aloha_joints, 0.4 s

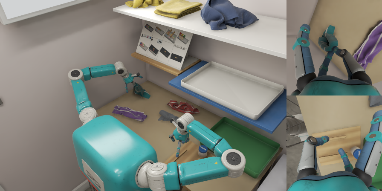R joints 87 63 -60 130 -83 77 -39, 368 -126 142, 10 29 -95, 60 -78 -18, 38, tips 0 -26 124, 96 0 108, 0 25 124, -96 0 109. L joints 109 95 -99 103 -85 60 -69, 539 445 191, 49 -1 -87, -15 -99 -7, 0, tips 0 2 125, 76 0 122, 0 -9 125, -75 0 122. Torso joints 304. Base. Camera -340 -722 1153, 51 62 -59, 73 -68 -8
[1.898, 1.654, -1.720, 1.793, -1.484, 1.044, -1.200, 0.00, 0.000, 0.002, 0.125, 0.076, 0.000, 0.122, 0.000, -0.009, 0.125, -0.075, 0.000, 0.122, 1.517, 1.100, -1.051, 2.274, -1.442, 1.350, -0.683, 0.30, 0.000, -0.026, 0.124, 0.096, 0.000, 0.108, 0.000, 0.025, 0.124, -0.096, 0.000, 0.109, 0.304, 0.000, 0.000, 0.000]

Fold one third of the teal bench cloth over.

[1.987, 1.745, -1.619, 1.878, -1.448, 1.143, -1.160, 0.00, 0.000, -0.019, 0.110, 0.075, 0.000, 0.122, 0.000, 0.021, 0.104, -0.075, 0.000, 0.122, 1.456, 1.158, -0.995, 2.331, -1.475, 1.247, -0.779, 0.32, 0.000, -0.027, 0.123, 0.096, 0.000, 0.108, 0.000, 0.027, 0.124, -0.096, 0.000, 0.109, 0.304, 0.000, 0.000, 0.000]
